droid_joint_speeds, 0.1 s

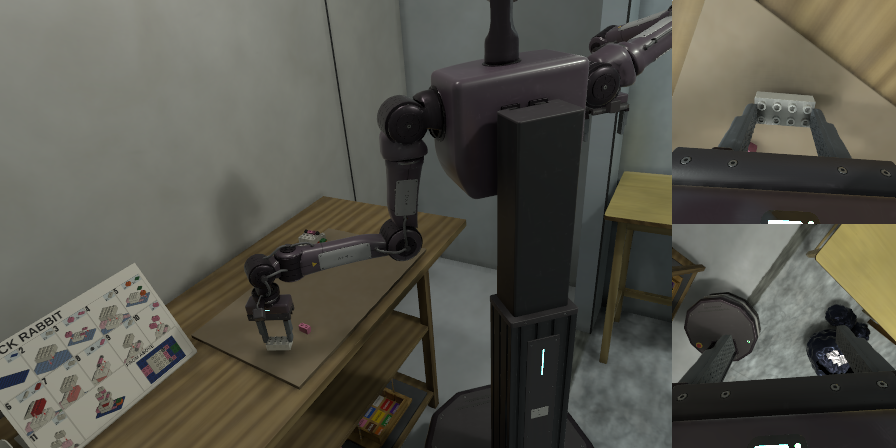R joints -1 113 -14 107 -70 18 108, 369 -490 299, 0 0 -100, 0 -100 0, 110. L joints -1 3 93 92 11 -95 -120, 36 618 61, 0 0 -100, 29 96 0, 57. Torso joints 856. Base. Camera -957 487 864, 89 -6 -46, -15 -98 -15

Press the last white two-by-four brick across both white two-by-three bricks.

[-0.01, 0.00, 0.01, 0.00, 0.00, 0.00, 0.00, 0.00, -0.03, -0.19, -0.46, 0.36, 0.02, -0.15, 0.27, 0.58, 0.000, 0.000, 0.000, 0.00]
